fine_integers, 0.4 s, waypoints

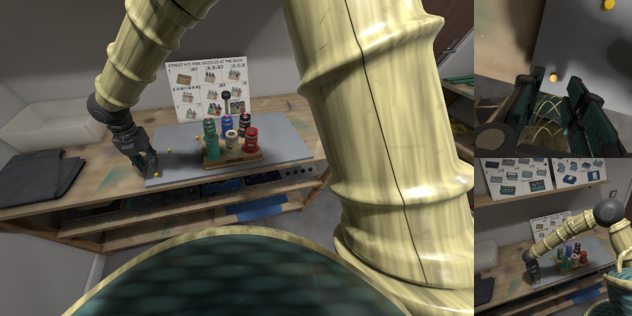R 503 311 921, 1 0 -100, 18 -98 0, 33. Camera 127 -2 1379, 65 -2 -76, -4 -100 0
50348,31089,92145,31244,2880,112,3253

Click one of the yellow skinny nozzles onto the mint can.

50173,31285,89102,31324,2893,134,3253
